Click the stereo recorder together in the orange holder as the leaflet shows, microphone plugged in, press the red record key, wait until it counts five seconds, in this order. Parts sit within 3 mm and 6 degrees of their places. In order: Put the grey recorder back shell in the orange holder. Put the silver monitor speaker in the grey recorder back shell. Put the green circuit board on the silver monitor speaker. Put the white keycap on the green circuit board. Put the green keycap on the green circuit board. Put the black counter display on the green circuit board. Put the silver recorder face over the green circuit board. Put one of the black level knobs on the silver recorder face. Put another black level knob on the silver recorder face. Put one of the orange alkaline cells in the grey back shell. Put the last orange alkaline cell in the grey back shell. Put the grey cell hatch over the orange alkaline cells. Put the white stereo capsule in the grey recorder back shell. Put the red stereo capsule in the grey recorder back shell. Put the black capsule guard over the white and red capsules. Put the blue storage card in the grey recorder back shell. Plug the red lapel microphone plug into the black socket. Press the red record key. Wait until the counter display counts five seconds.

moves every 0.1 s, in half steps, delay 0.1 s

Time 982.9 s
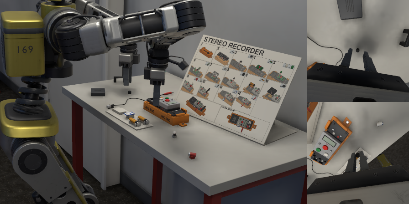C519 R508630632499600499501499400012e524547566 L479640713500600500520500598033e416562741

R521492567500468498500
R521496561500472500500
R517502550500478500500
R513508537500482500500
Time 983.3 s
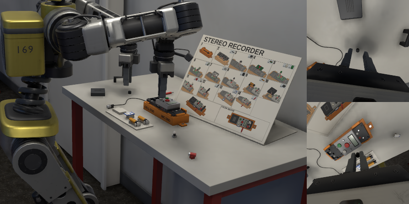C519 R512629646499600499524500403012e523550577 L479640713500600500520500598033e416562741

R508510522502488498500
R504512509502492498500
R502508502
hold
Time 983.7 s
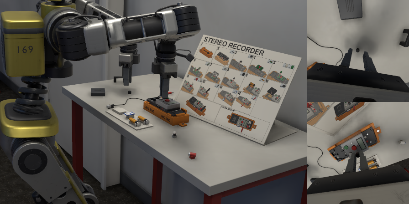C519 R514631650500600500532500405012e522553582 L479640713500600500520500598033e416562741

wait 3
R500500500
hold
hold
R500502500
R498506502
R498508502
R500510500
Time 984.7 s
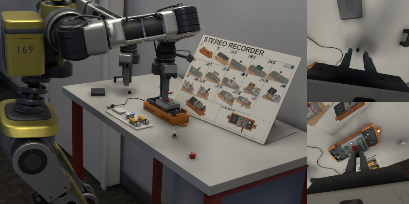C519 R514632650500600500532500405012e522553582 L479640713500600500520500598033e416562741

R500510500
R500510500
R500510500
R500508500
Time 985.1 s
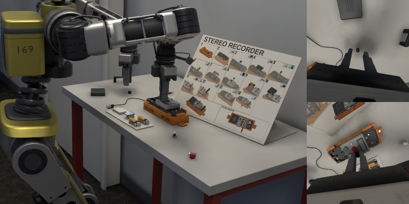C519 R514634650500600500532500405012e522555583 L479640713500600500520500598033e416562741

R500512500
R500516500 L502502500
R500520500 L508514500
R500522500 L512526500
L512534500500498502500e525500499
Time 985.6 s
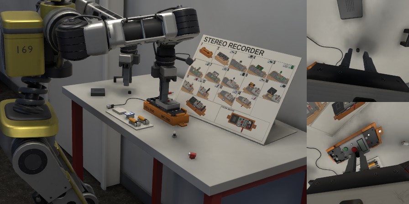C519 R514634650500600500532500405012e522555583 L480641713500600500520500598033e417563741

R500520500 L508534502
R500510500 L506526501
R500502500 L502518500
R500500500 L500508500
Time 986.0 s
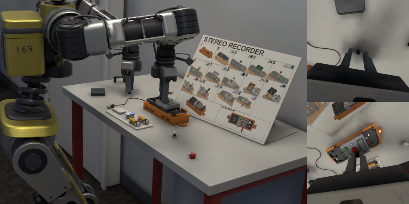C519 R514634650500600500532500405012e522555583 L481648713500600500519500598033e422563740

hold
hold
L500500502500500500473
hold
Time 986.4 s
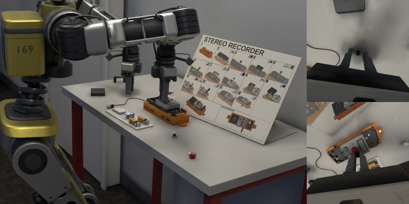C519 R514634650500600500532500405012e522555583 L481649713500600500519500598033e422564740

hold
hold
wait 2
R500500500498500500510
R500500500498500500506
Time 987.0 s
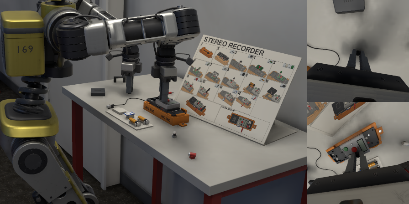C519 R514634650500600500532500405013e522555583 L481649713500600500519500598012e422564740

hold
hold
R500494500
R500486500
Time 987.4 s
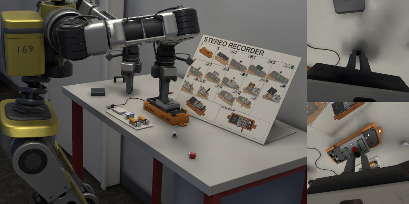C519 R514634650500600499532499405018e522555583 L481649713500600500519500598012e422564740

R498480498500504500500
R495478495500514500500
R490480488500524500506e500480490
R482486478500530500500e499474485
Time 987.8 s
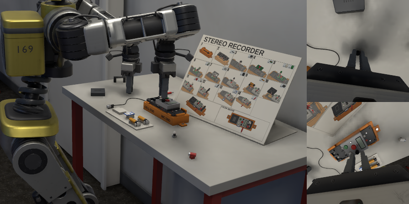C519 R513629649500600499522499402024e522551581 L481649713500600500519500598012e422563740

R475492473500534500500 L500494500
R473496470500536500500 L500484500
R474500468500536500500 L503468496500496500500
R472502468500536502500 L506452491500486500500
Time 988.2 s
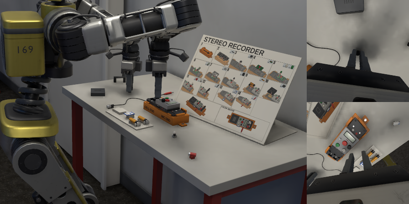C519 R507628642500600500495500400024e522547577 L481645713500600500518500598012e421563741

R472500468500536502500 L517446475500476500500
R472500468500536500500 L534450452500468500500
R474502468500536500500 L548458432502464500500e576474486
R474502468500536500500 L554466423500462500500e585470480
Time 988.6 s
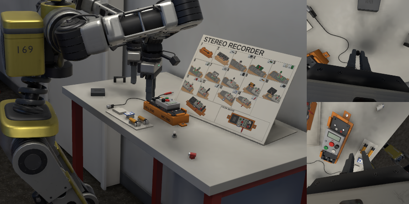C519 R501628636500600500471500404024e522545574 L487635705500600500499500600012e424561740

R474500468500536500500 L554472421500462500500e587478474
R471500470500534500500 L554476421500462500500e586486468
R471502470500534500500 L555480419498462500500e585486460
R474502468500536502500 L557484419498462500500
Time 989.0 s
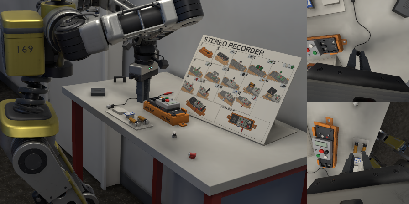C519 R495629629500600500447500415024e522542571 L498629688499600500471499596012e444555734

R476500469500536502500 L557486419500464498500
R475500471500534500500 L557494417500464500500
R476500475500528500500 L557498419500464500500
R481500480500524500500 L551500424498464500500
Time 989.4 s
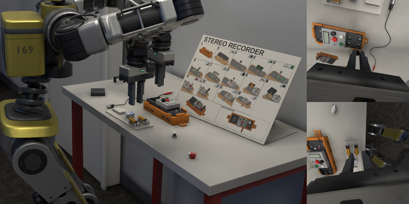C519 R489629623500600500427500432024e522541567 L511627670499600500445499584012e462554723

R487500485500518500500 L546502434498468498500
R490500490500512500500 L537508446500474498500
R495502495 L525514464500482498500
R498502498e497494504 L514518482500488500500
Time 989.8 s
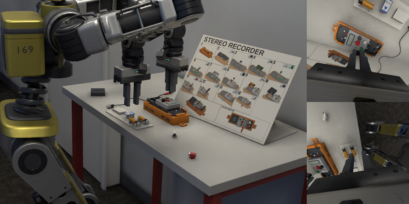C519 R487629620500600500419500442024e522540566 L521629656500600500427500568012e475556708

L503516494500494500500
L500508500
hold
hold
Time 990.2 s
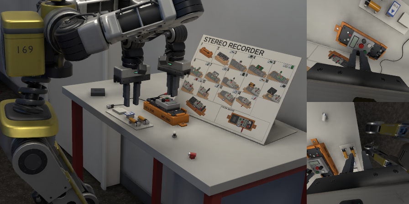C519 R487629620500600500419500441024e521539566 L521631655499600500425500566012e476557708

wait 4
L500504500
R500500500500502500500 L498506500498500498500
L498506500
L500506500
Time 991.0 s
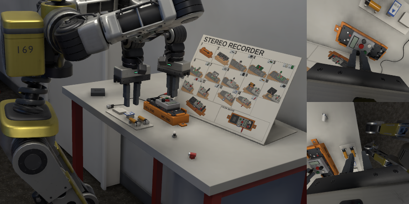C519 R487629620500600500419500442024e521539566 L521632655501600499425501566012e476557708

L500508500
L500510500
L500510500
L500508500
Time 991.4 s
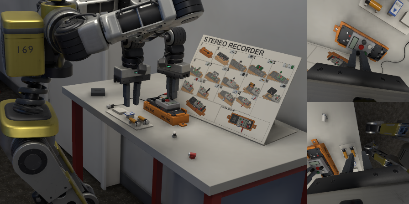C519 R487629620500600500419500442024e521539566 L521634655500600499425501566012e476558708

L500508500
L500510500
R500500500 L500514500
L500518500
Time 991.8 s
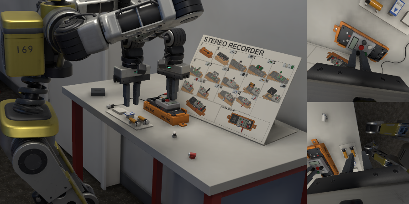C519 R487629620500600500419500442024e521539566 L521634655501600500425501566012e476558708

L500522500
L500524500
hold
L500522500
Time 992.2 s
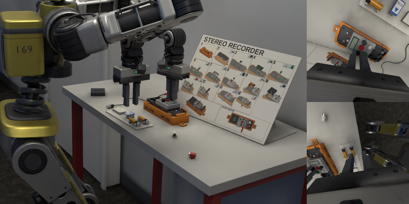C519 R486629619500600500419500442024e521539566 L521634655501600500425501566012e476559708

L500514500
L500504500
L500502500
hold
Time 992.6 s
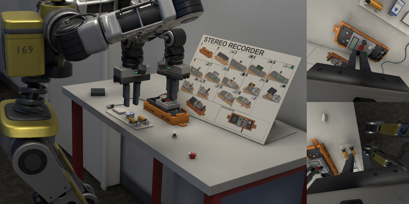C519 R487629620500600500419500442024e521539566 L521634655501600500425501566012e476559708

hold
hold
L500502500500500500510
L500502500500500500506
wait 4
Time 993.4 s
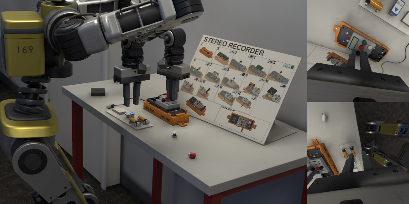C519 R487629620500600500419500442024e521539566 L521635655501600500425501566018e476559708

L500498500
L500490500
L498482500500502500500
L493476505500510500500
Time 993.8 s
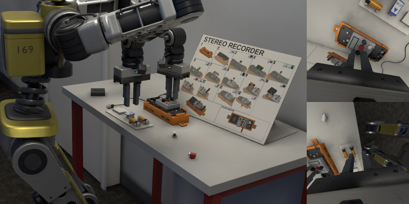C519 R487629620500600500419500442024e521539566 L521633655501600499426501567018e476558708

L488476510502520500540
L476482520502528500540e482480521
L466492528500534500540
L461496533500536500520
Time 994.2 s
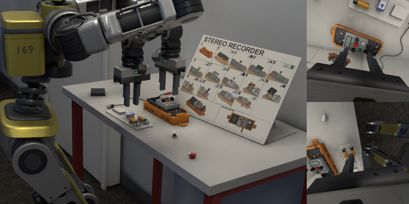C519 R487629619500600500419500442024e521539566 L516629659501600500440501580067e472554713

L459500533500536500500
L459500531500536500500
L459500531500536498500
L459500533502536498500
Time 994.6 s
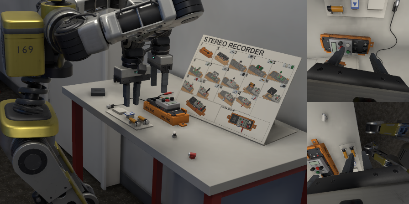C519 R487629620500600500419500442024e521539566 L507629666502600500465501594076e464554721

L459500533502536500500
L459502531500536500500
L459502531500536500500
L461502533500536500500
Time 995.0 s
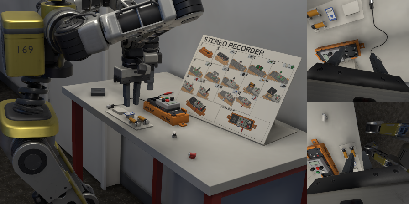C519 R487629620500600500419500442024e521539566 L499629672503600500489501599076e457554727

R502502500 L461502533500536500500
R505512507 L459504531500536500500e452500525
R509522514 L459504531500536500500e451498523
R515532519 L461506531500536498500
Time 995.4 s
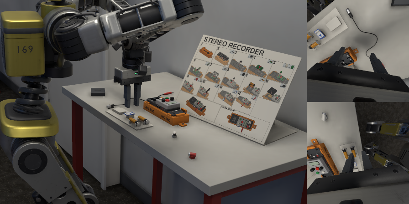C519 R488631621500600500419500442024e522541568 L489629680503600499520501598076e443555734

R518538522 L459508531500536498500
R515532517 L459508531500536500500
R510520510 L461508533500536500500
R505508505500498500500 L459508531500536500500
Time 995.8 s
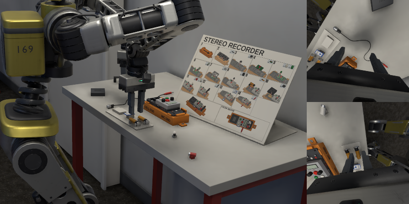C519 R491638625500600500418500442024e523546572 L480631687504600498547500589076e430557739

L459510531500536500500
L461512531500536500500
R500500500 L459512531500536500500
L459512531500536500500
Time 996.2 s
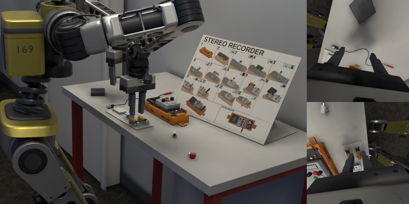C519 R491638625499600500419500441024e523546572 L471633694504600496569500572076e416560741

L459512531500536500500
L461514531500536500500
L462514529498536500500
L460512529498536500500
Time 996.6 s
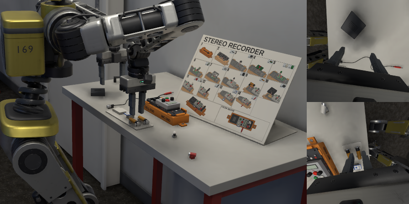C519 R491638625500600500419500441024e523546572 L463636701503600495586500551076e401564740

L459512531500536500500
L462512529500536500500
L464512528500534502500
L469510524500528502500
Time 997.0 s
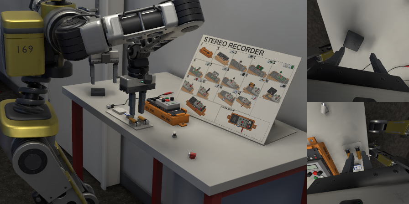C519 R491638625500600500419500441024e523546572 L455638706502600494596500529076e390567737

L476508520500522500500e465514483
L483506513500516500500
L490504508500510500500
hold
